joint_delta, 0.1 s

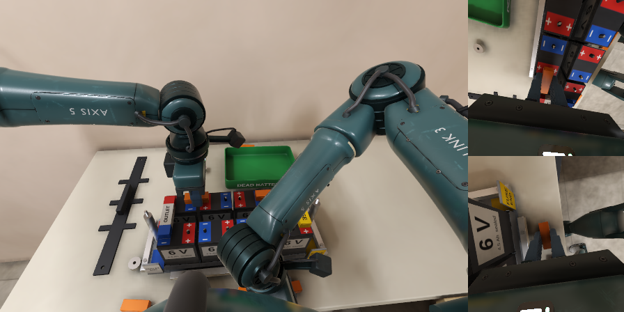R joints 95 14 -123 133 -95 86 30, 225 -142 17, -1 -44 -90, -100 2 0, 17. L joints 104 17 -104 104 -79 78 -11, 393 14 127, 0 1 -100, -100 9 0, 17. Torso joints 352. Base. Head -10 42. Camera 112 -15 486, 73 -13 -67, -17 -98 0

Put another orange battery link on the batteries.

R500500500500500500500483 L493500493503488491504483 B500500500
